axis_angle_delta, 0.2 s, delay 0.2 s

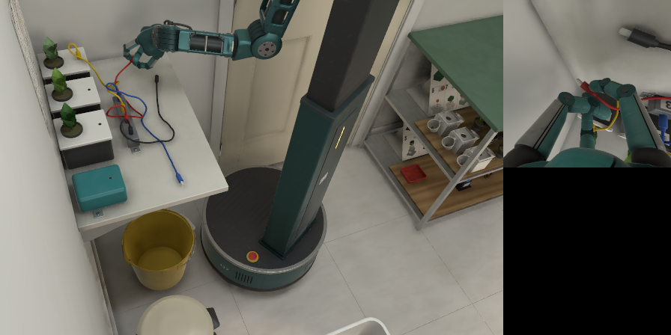R 464 231 63, 59 22 -77, -43 90 -8, 19, tips 0 27 115, 11 7 150, -12 7 150. Base. Camera -451 998 1060, 30 -54 -79, -78 -61 12

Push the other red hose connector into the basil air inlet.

position: -6.0 1.3 3.0; rotation: 0.93 -0.12 -0.35 27.4; gripper: 0.5; thumb: 0.0 0.0 0.0; index: -1.7 -1.0 -1.1; middle: 1.7 -1.0 -1.1
base: 0.0 0.0 0.0
